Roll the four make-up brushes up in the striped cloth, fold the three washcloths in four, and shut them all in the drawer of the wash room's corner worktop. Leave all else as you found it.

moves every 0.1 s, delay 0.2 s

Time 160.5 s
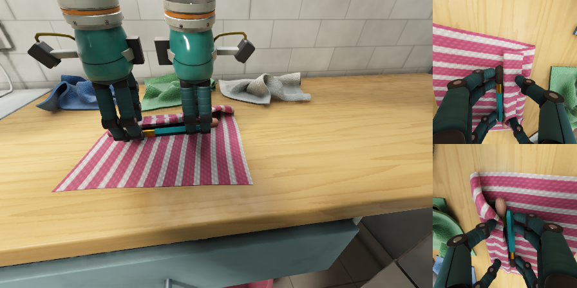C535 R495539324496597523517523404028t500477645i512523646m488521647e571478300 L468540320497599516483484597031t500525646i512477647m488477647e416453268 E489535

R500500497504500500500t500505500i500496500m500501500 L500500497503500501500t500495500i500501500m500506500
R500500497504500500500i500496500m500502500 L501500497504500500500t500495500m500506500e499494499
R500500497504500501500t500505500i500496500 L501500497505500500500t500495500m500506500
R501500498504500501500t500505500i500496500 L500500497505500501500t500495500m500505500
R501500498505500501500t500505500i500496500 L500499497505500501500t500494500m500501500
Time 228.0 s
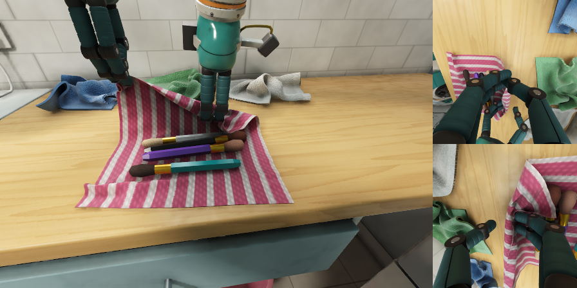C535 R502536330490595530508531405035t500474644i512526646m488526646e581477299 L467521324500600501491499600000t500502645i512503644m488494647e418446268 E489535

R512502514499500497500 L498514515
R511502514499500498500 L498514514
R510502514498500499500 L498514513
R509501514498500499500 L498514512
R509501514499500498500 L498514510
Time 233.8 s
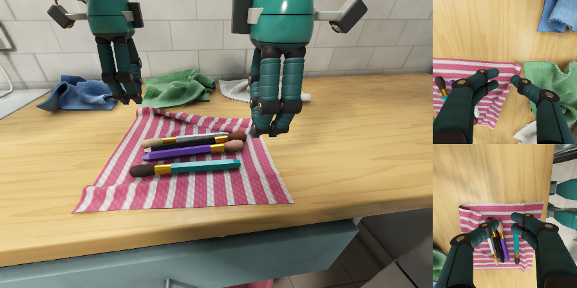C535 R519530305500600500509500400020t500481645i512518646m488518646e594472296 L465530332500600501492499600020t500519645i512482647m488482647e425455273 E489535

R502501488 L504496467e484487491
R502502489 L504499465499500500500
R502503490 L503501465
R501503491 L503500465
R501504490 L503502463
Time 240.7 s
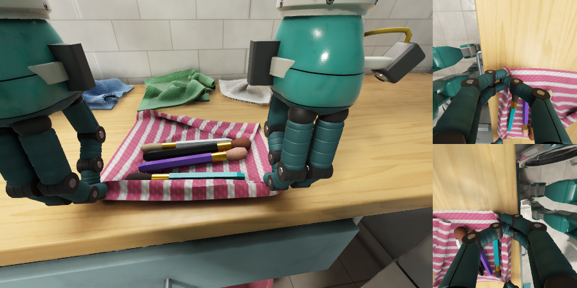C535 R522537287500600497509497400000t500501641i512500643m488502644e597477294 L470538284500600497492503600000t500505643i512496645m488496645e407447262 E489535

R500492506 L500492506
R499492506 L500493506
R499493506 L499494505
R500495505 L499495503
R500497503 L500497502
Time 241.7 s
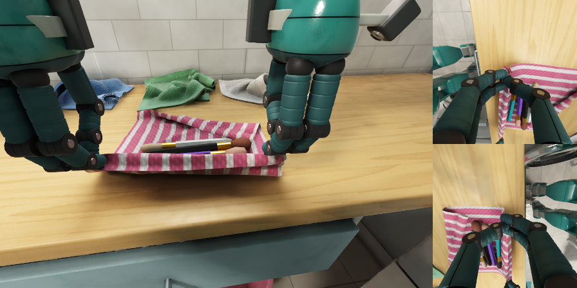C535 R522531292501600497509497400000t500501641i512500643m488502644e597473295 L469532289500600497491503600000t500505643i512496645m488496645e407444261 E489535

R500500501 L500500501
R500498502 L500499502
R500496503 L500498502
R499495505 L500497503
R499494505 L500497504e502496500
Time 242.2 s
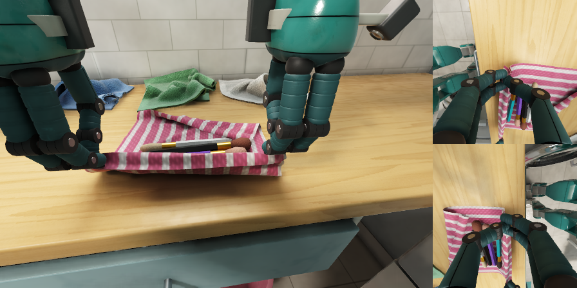C535 R522531293501600497509497400000t500501641i512500643m488502644e597473295 L469532289500600497491503600000t500505643i512496645m488496645e407444261 E489535

R499494505 L500496505
R500494506 L500496505
R499494506 L499496505
R499494506 L499496505
R499494505 L500496505
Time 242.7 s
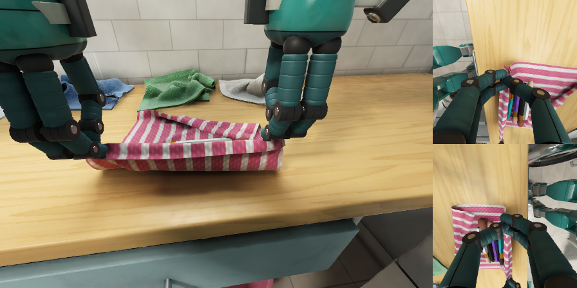C535 R522528295501600497509497400000t500501641i512500643m488502644e596471295 L469530291500600496491504600000t500505643i512496645m488496645e408443261 E489535

R500494506 L500496505
R500493506 L500496505
R500494505 L500497505
R499495505 L500497504
R499496504t500516490
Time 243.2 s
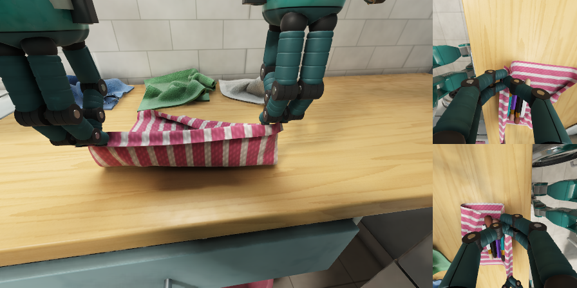C535 R521524299501600497509497400000t500501641i512500643m488502644e596469295 L469528294500600496491504600000t500505643i512496645m488496645e408443262 E489535

R499497502 L500499502
hold
Ri500487493
R500500500
hold
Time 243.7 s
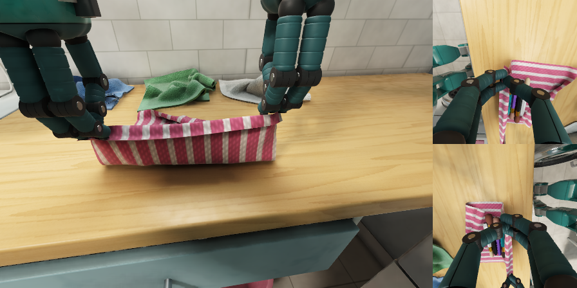C535 R521522301501600497509497400000t500501641i512500643m488502644e595468296 L469527296500600497491503600000t500505643i512496645m488496645e409442262 E489535

hold
hold
hold
hold
R500500501499500500500 L499499501
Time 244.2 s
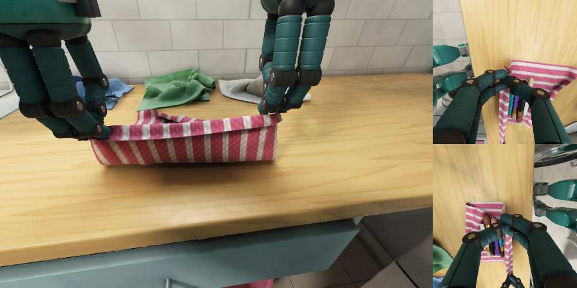C535 R521522301501600497509497400000t500501641i512500643m488502644e595468296 L469527295500600497491503600000t500505643i512496645m488496645e409442262 E489535

R500500503498500500500 L499499502498500500500
R500500506496500500500 L500500505496500499500
R500501509494500500500 L500500508494500499500
R499501513493500500500 L499500511492500500500
R499502515491500499500 L499500513491500499500
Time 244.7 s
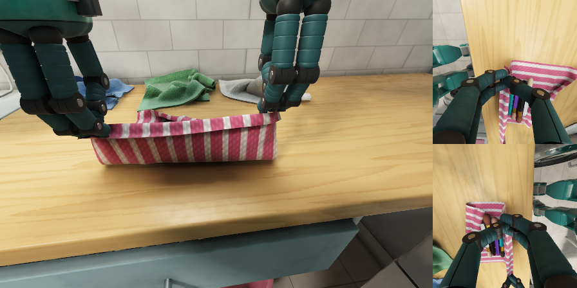C535 R521522301501600495509495401000t500501641i512500643m488502644e595469296 L469527296500600494492506599000t500505643i512496645m488496645e409443262 E489535

R499503515490500499500 L499502514491500499500
R499504515490500499500 L499503514490500499500
R499505515491500499500 L499504513490500499500
R499507515491500499500 L499505513490500500500
R499508514490500500500 L499506512490500500500
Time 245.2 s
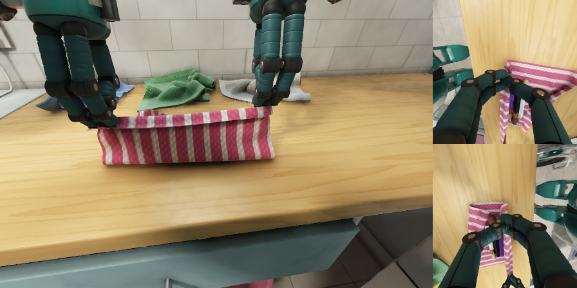C535 R520523308502598478509478403000t500501641i512500643m488502644e589471297 L468527302502598479492522597000t500505643i512496645m488496645e415449267 E489535

R500509513490500500500 L499507512491500499500
R499511512491500499500 L499508511491500499500
R499511511491500499500 L499509510491500500500
R499510509491500499500e481502502 L499509508492500500500
R500508507493500499500e483498502 L499507506493500500500
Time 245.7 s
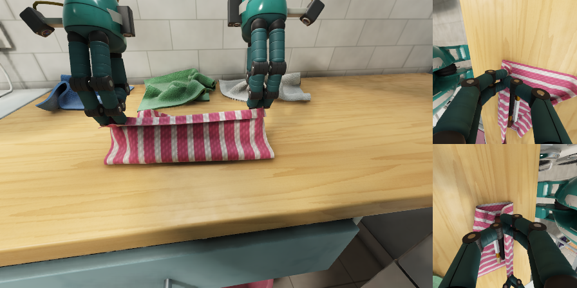C535 R520528317503591459508459409000t500501641i512500643m488502644e580475299 L468530309504591459492541591000t500505643i512496645m488496645e425458273 E489535

R499505504e489497501 L499504504496500500500
R499503502499500500500e495497501 L500502502498500500500
Re498497501
hold
R501499500500500500500
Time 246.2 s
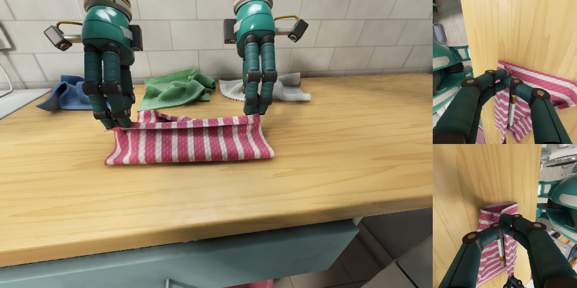C535 R519531320504586450508449414000t500501641i512500643m488502644e573475300 L467533312504586449492551586000t500505643i512496645m488496645e434465276 E489535

hold
R500500500 L500501500
hold
hold
hold
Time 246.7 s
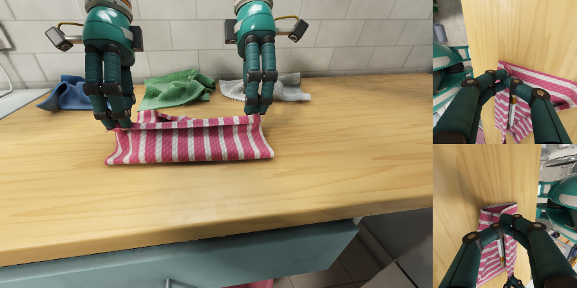C535 R519531320504586449507449414000t500501641i512500643m488502644e573475300 L467534312504586449492551585000t500505643i512496645m488496645e434465276 E489535

L500501500
hold
L500500500
hold
L500500501
R500500501 L500500503
R500501503 L500500504
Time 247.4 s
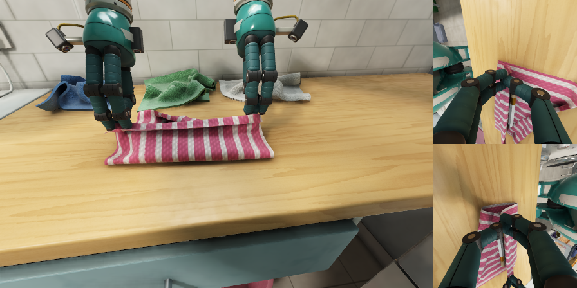C535 R519531320505586449507449414000t500501641i512500643m488502644e573475300 L467534312504586449492551585000t500505643i512496645m488496645e434465276 E489535

R500501503 L499501505
R500501503 L499501505
R500501502 L500501504
R500501501 L500501502
hold
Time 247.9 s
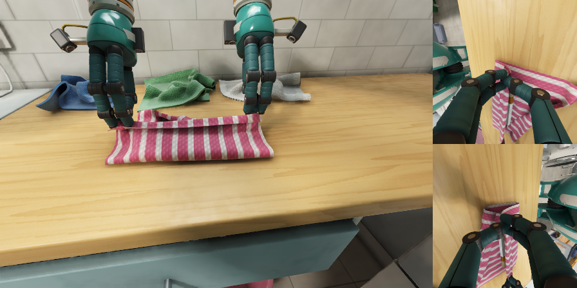C535 R519532321504586449508449414000t500501641i512500643m488502644e572475300 L467534314504586449492551585000t500505643i512496645m488496645e437467277 E489535

hold
hold
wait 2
L500499500
hold
hold
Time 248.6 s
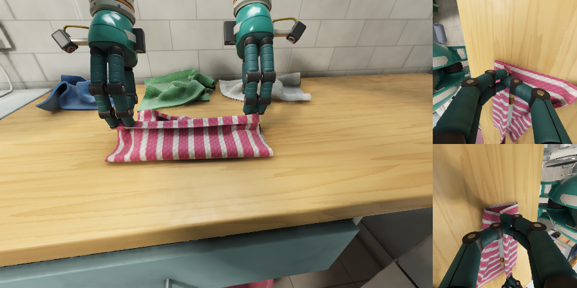C535 R519532321504586449507449414000t500501641i512500643m488502644e571475300 L467534315504586449492551585000t500505643i512496645m488496645e438467277 E489535

hold
R500500500499500500500t500512492i500490495m500488494 Lt500483489i500513493m500513493
Rt500498499i500503500m500501499 Lt500497497i500501498m500500498
Rt500481504i500518503m500515502 Lt500513501i500486501m500486501
Rt500478504i500522503m500518502 Lt500519502i500481502m500481502
Rt500478504m500518502 Lt500520503i500480502m500481502
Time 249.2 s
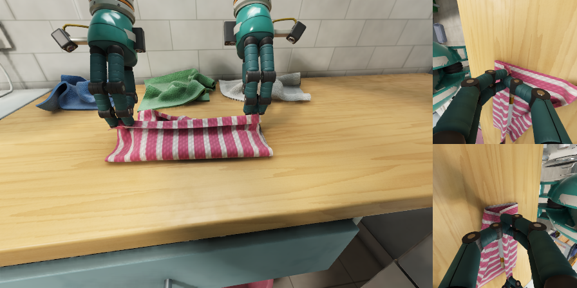C535 R519532321505586449507448415000t500500641i512501644m488503644e571475300 L467534315504586449492551585000t500505643i512496645m488496645e438467277 E489535

Lt500510501i500490501m500490501
Li500497500m500497500
hold
hold
hold
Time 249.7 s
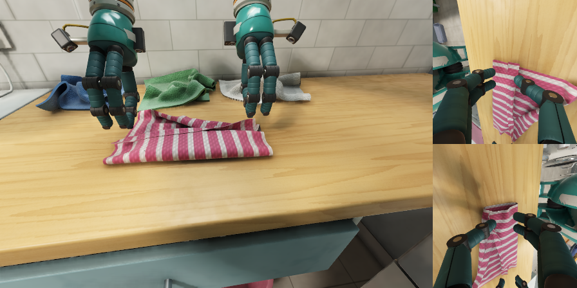C535 R519532321505586449507448415028t500476645i512522647m488522646e571475300 L467534315504586449492551585031t500524645i512476647m488477646e438467277 E489535

hold
R500499501 L500499501
R500498501 L500498501
R499497502 L500497502
R499495503501500500500 L500495503
R500494504502500500500 L500494504501500500500
R500493503504500500500 L500493504504500500500
R499494502507500501500 L499492504508500500500
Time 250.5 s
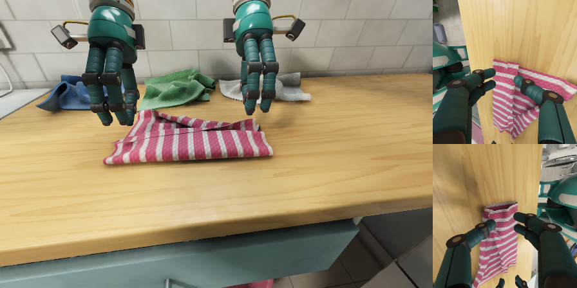C535 R519531322505586449507449414030t500476645i512523647m488523646e570475300 L467533316504586449492551586031t500524645i512476646m488477646e439467277 E489535

R499494502511500501500 L499492504511500501500
R500494501514500501500 L499492504513500501500
R499494501515500501500 L500492504515500501500
R499494501515500501500 L500492504516500501500
R499494501515500501500 L500492503515500501500
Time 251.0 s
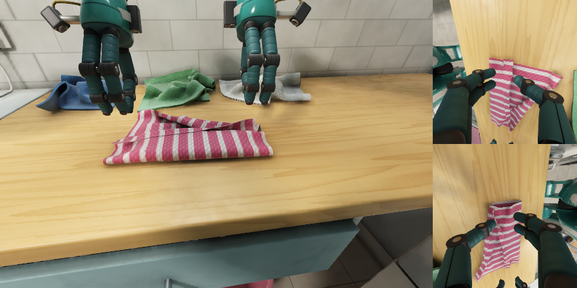C535 R519527324503593464508464407030t500476645i512523647m488523646e577471300 L467529318503593463492537593031t500524645i512476646m488477646e431459275 E489535

R499495500515500501500e517488497 L499493503515500501500
R499495500514500501500 L500493503514500501500e486481491
R499496500512500501500 L500494503511500501500
R500497501509500501500 L500495503508500501500
R500499501 L500499501505500500500
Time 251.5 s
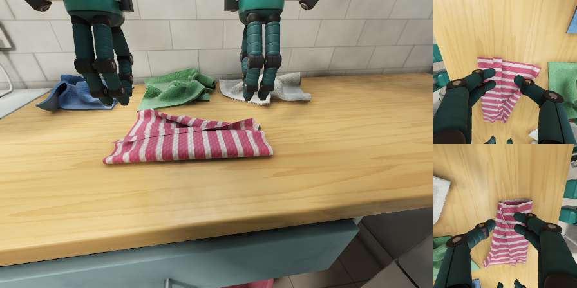C535 R518525324501600491509491401030t500476645i512523647m488523646e586465299 L467525321501600491491509599031t500524645i512476646m488477646e420448270 E489535

R500500500502500500500
hold
R500500500
hold
L500500500
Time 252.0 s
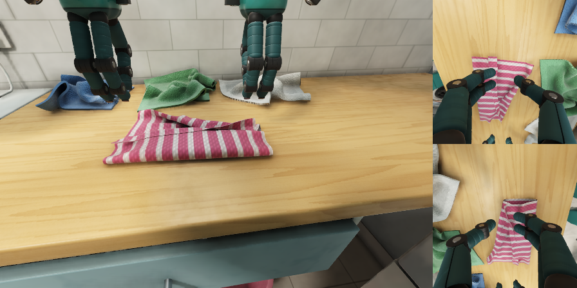C535 R518524325500600501509501400030t500476645i512523647m488523646e588464298 L466524322500600500491500600031t500524645i512476646m488477646e418445268 E489535

Rt500492500i500509500m500509500
R498500499499500500500t500490500i500510500m500510500
R496502498497500500500 L499500501
R492504497495500500500 L499500502
R488506496494500500500t500499500 L499500503
R485507495492500499500 L498500504
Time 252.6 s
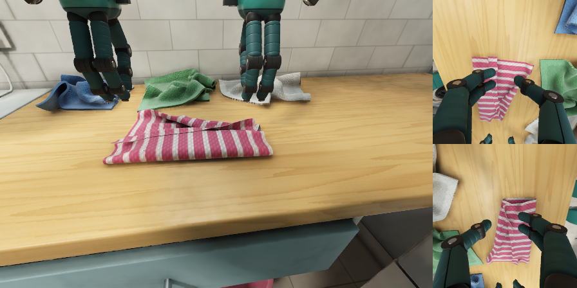C535 R517524324500600498509498400047t500467645i512531647m488532646e587464298 L466524322500600500491500600031t500524645i512476646m488477646e418445268 E489535

R483507494491500499500 L497500504
R482508493490500499500 L496500505
R483508494490500499500 L496500506
R483509494491500500500 L496500506
R485509495492500500500 L497500506
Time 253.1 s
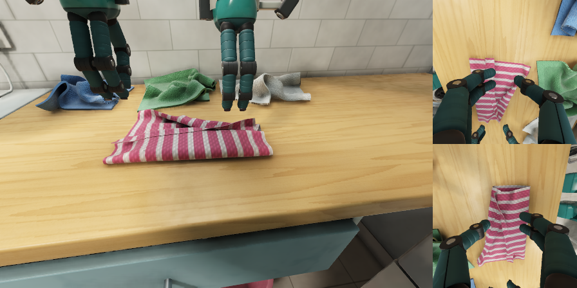C535 R509528321502599483509483402050t500466645i512533647m488533646e576468300 L465524324500600500492500600031t500524645i512476646m488477646e419446268 E489535

R489509496494500499500 L496500506
R493510497496500500500 L496500505
R496510498 L496500505
R498510500 L497500506
R500509501 L497500506
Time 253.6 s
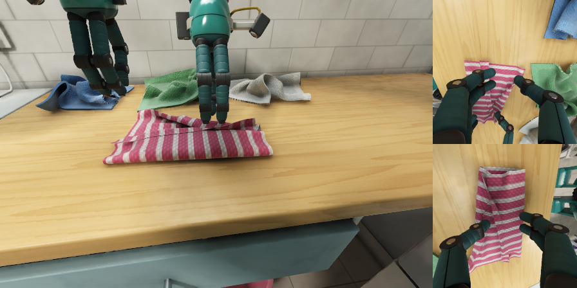C535 R502533318503595470509470405050t500466645i512533647m488533646e567473301 L463524327500600500491500600031t500524645i512476646m488477646e419447269 E489535

R501509500 L497500505
R500507499 L497500505
R500505500 L497500504
R500504500 L498500503
L499500502
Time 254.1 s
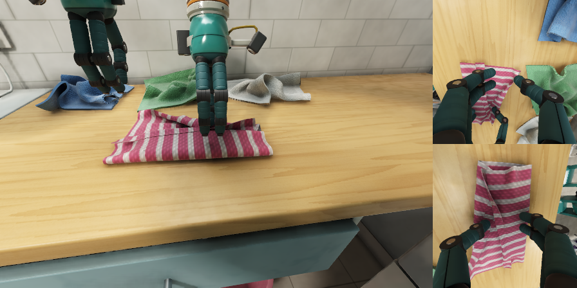C535 R501538318502595470509469405050t500466645i512533647m488533646e566476300 L461524330500600500491500600031t500524645i512476646m488477646e420448270 E489535

R500501500 L499500501
hold
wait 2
R500501501
hold
R500501501
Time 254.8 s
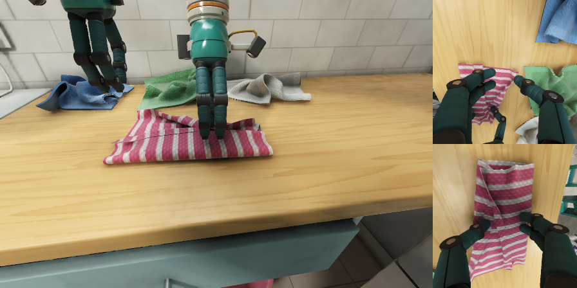C535 R501539318502595470509470405050t500466645i512533647m488533646e566477300 L460524331500600500491500600031t500524645i512476646m488477646e421449270 E489535

R500501502
R500501505t500498501
R500501507
R501501508
R501501509t500496501
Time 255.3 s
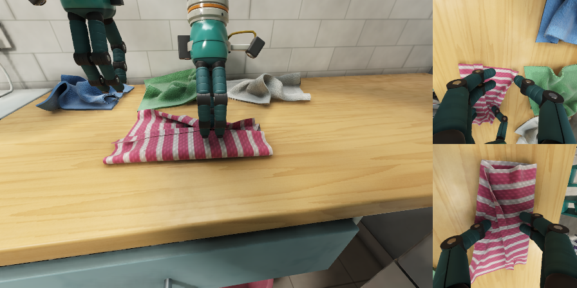C535 R501539320502595470509470405048t500468645i512533647m488533646e565477300 L460524331500600500491500600031t500524645i512476646m488477646e421449270 E489535

R501501510
R501501509t500495501
R501501509499500499500
R501502509
R501502509t500495500
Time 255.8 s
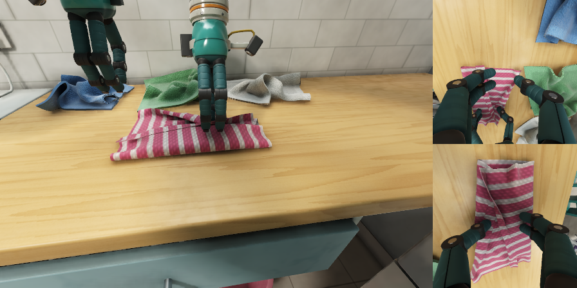C535 R501539324502595470509470405048t500468646i512533647m488533646e563477300 L460524331500600500491500600031t500524645i512476646m488477646e421449270 E489535

R501502508
R501502506t500494500
hold
Rt500494501
R500502501
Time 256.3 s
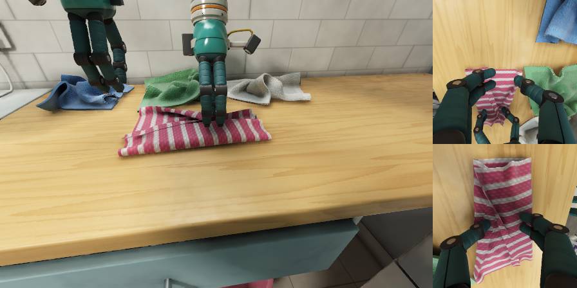C535 R502539328503595469509469405049t500467645i512533647m488533646e559476300 L460524331500600500491500600031t500524645i512476646m488477646e421449270 E489535

hold
hold
Rt500494501
hold
hold
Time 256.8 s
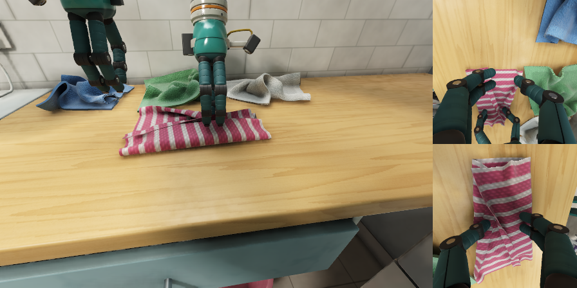C535 R501539328503595470509469405050t500466645i512533647m488533646e558476300 L460524331500600500491500600031t500524645i512476646m488477646e421449270 E489535

hold
hold
hold
R501502500
R501502500501501500500
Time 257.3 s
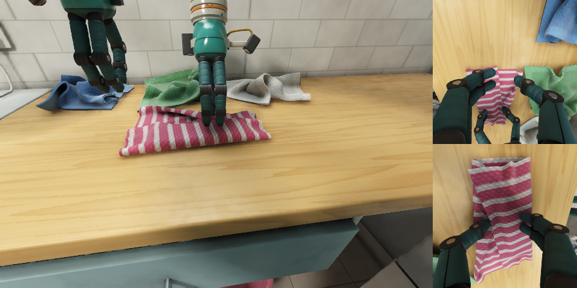C535 R501539328503595470509469405050t500466645i512533647m488533646e558476300 L460524331500600500491500600031t500524645i512476646m488477646e421449270 E489535

R500502500503501500500e506496501
R500503500504500500500t500494501
hold
hold
Rt500496501
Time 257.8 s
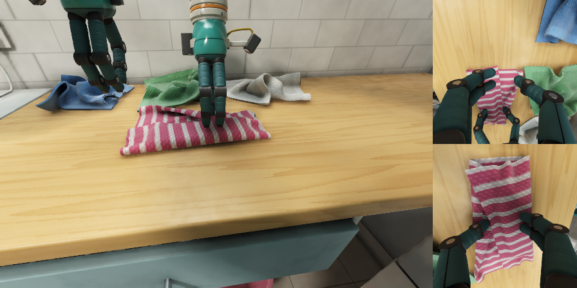C535 R501539328503597474508474404051t500465645i512533647m488533646e560475300 L460524331500600500491500600031t500524645i512476646m488477646e421449270 E489535

Rt500494501i500503500m500502500
R500502498501500500500t500484500i500511499m500510500
R501502496504500501500t500474499i500517500m500517500
R501503496504500501500t500474498
R501503496502500500500t500479498i500509500
R501503496501500500500t500487498
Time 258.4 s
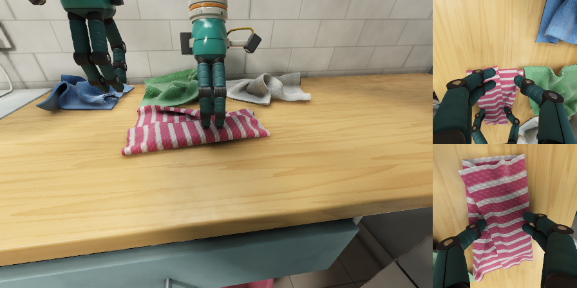C535 R501539328502597476509476403062t500459646i512539647m488538647e563475300 L460524331500600500491500600031t500524645i512476646m488477646e421449270 E489535

R501503496501500500500t500493499
R501503496502500500500t500498500
R501503496504501500500t500502500
R501503496505501500500t500505501
R501503496506500500500t500507501
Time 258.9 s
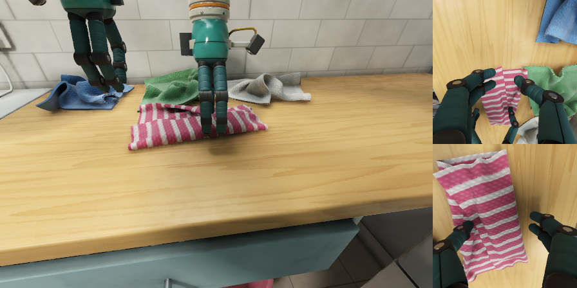C535 R501539325501599483509483402097t500436644i512550647m488550646e567474301 L460524331500600500491500600031t500524645i512476646m488477646e421449270 E489535

R501503497506500500500t500508501
R500504497507500501500t500508501
R500503497506500501500t500507501
R500502498504500500500t500506500
R500502499502500500500
